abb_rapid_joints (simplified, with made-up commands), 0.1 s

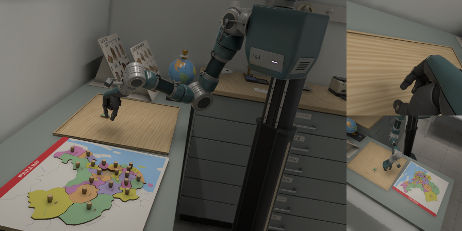R joints 0 18 12 107 -18 -98 69, 415 -422 75, 1 -2 -100, 10 -99 2, 10, tips 15 29 124, 15 65 125, 6 44 74, -10 40 66, -21 39 59. Torso joints 778. Base. Camera 1080 677 564, -63 -70 -33, -76 63 14
MoveAbsJ [0.1,18.4,11.9,107.1,-18.4,-98.2,69.2], v10, fine, tool0;
g_MoveTo 10.0;
Set_thumb [14.7,29.1,123.9];
Set_index [15.0,64.7,125.4];
Set_middle [6.2,43.6,74.2];
Set_ring [-9.8,40.1,66.0];
Set_little [-21.4,38.7,59.2];
Set_torso [778.4];
Set_base [0.0,0.0,0.0];

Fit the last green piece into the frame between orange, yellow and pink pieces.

MoveAbsJ [1.3,19.5,18.6,102.6,-19.6,-100.3,72.6], v400, fine, tool0;
g_MoveTo 10.2;
Set_thumb [14.9,29.6,124.0];
Set_index [14.7,64.4,125.3];
Set_middle [6.2,43.7,74.4];
Set_ring [-9.8,40.1,66.2];
Set_little [-20.8,38.5,58.9];
